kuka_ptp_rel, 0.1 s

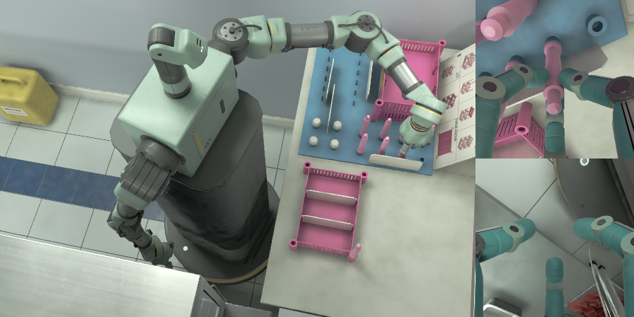R joints -26 11 -8 38 -141 18 118, -72 -290 479, -3 7 -100, 89 46 0, 40, tips 0 -28 147, 24 14 147, -24 14 147. L joints 79 41 -91 72 -124 95 21, 582 316 981, 0 0 -100, 95 32 0, 11, tips 0 13 146, 13 -7 146, -12 -7 146. Torso joints 502. Base. Camera 525 -447 2428, -25 31 -92, 88 47 -8

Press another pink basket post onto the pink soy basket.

R: GRIP(40.1)
L: PTP_REL {A1 0.12, A2 -0.02, A3 -0.02, A4 -0.01, A5 0.02, A6 0.11, A7 -0.05}
L: GRIP(11.5)
